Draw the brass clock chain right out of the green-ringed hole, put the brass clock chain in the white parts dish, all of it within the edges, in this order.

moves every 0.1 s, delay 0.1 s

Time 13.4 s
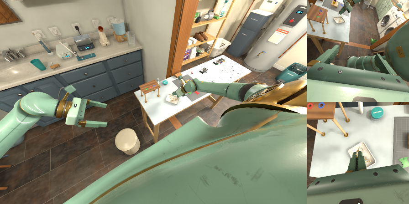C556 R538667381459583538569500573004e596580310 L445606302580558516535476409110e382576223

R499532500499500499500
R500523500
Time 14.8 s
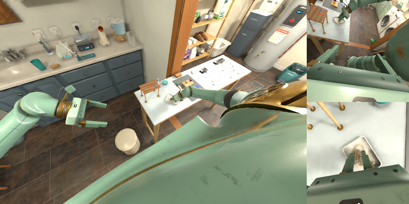C556 R537681381461584537569500573028e585590310 L445606302580558516535476409110e382576223

R507483493500500500507
R511471490
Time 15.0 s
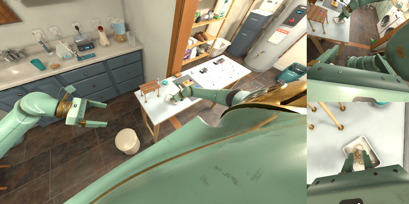C556 R538678381461584538569500573035e587589310 L445606302580558516535476409110e382576223

R512462488500500500507
R511457489
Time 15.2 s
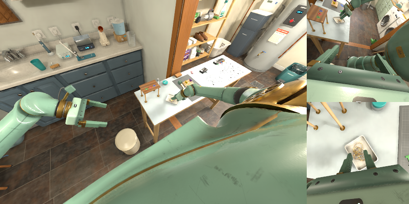C556 R541672378461584538569499573042e593584309 L445606302580558516535476409110e382576223

R509458490500500501503
R506465493
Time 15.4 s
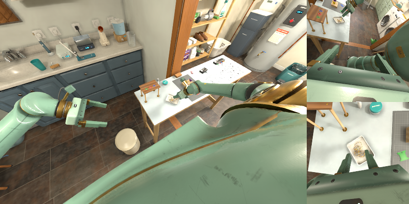C556 R543663376461584538569499573045e600577309 L445606302580558516535476409110e382576223

R504474495
R502485498499500500500
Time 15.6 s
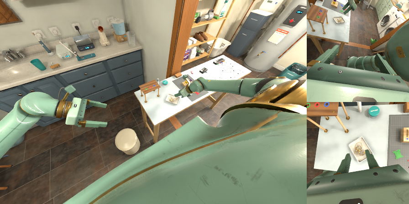C556 R544656375460584538569500572045e604571308 L445606302580558516535476409110e382576223

hold
hold
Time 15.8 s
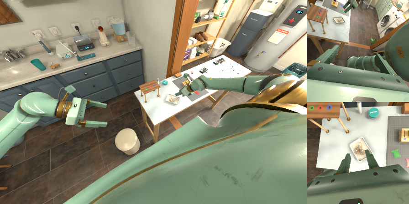C556 R544654375461584538569500572045e606568308 L445606302580558516535476409110e382576223

hold
hold
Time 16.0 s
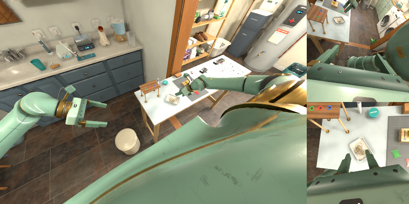C556 R544654375461584537569500572045e606567308 L445606302580558516535476409110e382576223

hold
hold
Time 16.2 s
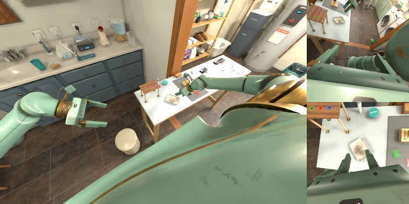C556 R544654375461584537569500572045e606567309 L445606302580558516535476409110e382576223

hold
hold
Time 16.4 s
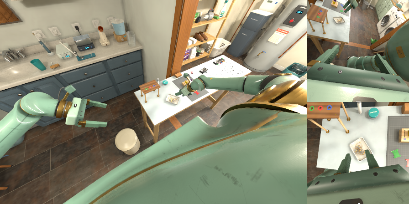C556 R544654375461584537569500572045e606567309 L445606302580558516535476409110e382576223

hold
hold
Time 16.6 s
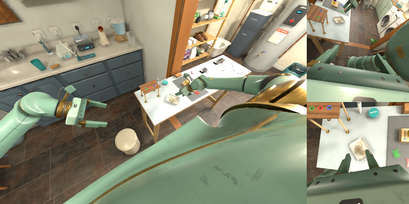C556 R544654375461584537569500572045e606567309 L445606302580558516535476409110e382576223

done
